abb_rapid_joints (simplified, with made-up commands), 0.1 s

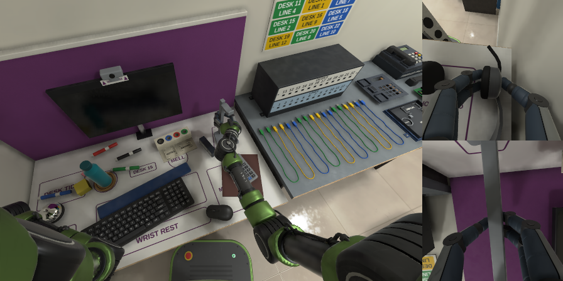R joints -22 9 81 -75 -44 -20, 711 -45 881, 91 33 -26, -35 94 0, 3, tips 0 -11 144, 12 10 146, -12 7 146. L joints 70 8 86 -51 -81 -151, 79 646 784, -57 -21 -79, -35 94 0, 25, tips 0 19 145, 12 -23 146, -12 -23 146. Torso joints 605. Base. Head 0 57. Camera 102 2 1597, 54 0 -84, 0 -100 0
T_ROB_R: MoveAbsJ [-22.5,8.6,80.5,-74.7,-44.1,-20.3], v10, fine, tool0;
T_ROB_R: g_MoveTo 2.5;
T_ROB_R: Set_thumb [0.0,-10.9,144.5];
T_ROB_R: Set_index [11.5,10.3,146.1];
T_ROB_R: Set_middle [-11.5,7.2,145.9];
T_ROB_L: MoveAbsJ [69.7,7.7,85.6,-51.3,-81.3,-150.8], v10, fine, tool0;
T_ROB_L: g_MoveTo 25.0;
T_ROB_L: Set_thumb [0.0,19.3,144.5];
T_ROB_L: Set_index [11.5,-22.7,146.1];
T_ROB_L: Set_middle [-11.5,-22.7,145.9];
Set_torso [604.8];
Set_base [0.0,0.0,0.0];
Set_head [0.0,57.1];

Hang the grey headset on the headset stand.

T_ROB_R: g_MoveTo 3.1;
T_ROB_R: Set_thumb [0.0,-10.8,144.7];
T_ROB_R: Set_index [11.5,9.6,145.9];
T_ROB_R: Set_middle [-11.5,5.8,146.4];
T_ROB_L: MoveAbsJ [69.7,7.7,85.5,-51.4,-81.3,-150.7], v10, fine, tool0;
T_ROB_L: g_MoveTo 10.4;
T_ROB_L: Set_thumb [0.0,-1.7,135.7];
T_ROB_L: Set_index [11.5,-4.0,139.3];
T_ROB_L: Set_middle [-11.5,-4.7,139.7];
Set_base [0.0,-0.1,0.0];
Set_head [0.1,57.0];
